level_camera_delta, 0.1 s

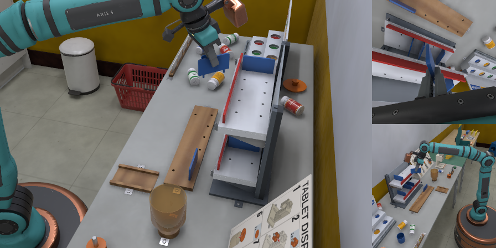R 85 535 921, 37 92 12, -39 3 92, 5. Base. Camera 868, 1 64 77, 100 -2 0

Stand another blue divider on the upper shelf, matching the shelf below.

R537477489502525501495 B500500500
